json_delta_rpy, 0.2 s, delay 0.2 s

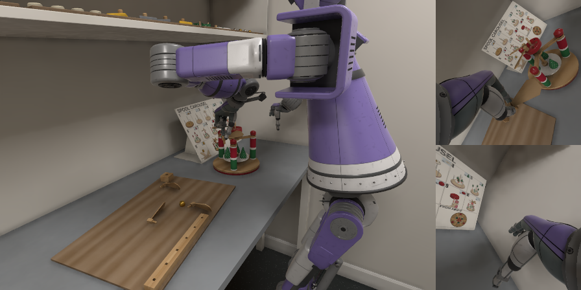R 329 -459 171, 27 -32 -91, 58 -70 42, 96, tips 15 -12 123, 21 106 124, 4 106 125, -13 107 122. L 350 5 219, 8 20 -98, -90 44 2, 2, tips 16 -34 124, 16 -56 126, 7 -45 63, -10 -43 56. Base. Camera -139 780 501, 53 -78 -33, -84 -55 -4

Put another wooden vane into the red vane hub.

{"left": {"position": {"x": 8.0, "y": -35.3, "z": 5.4}, "rotation": {"roll": -0.5, "pitch": -0.4, "yaw": -8.3}, "grip": 0.00}}
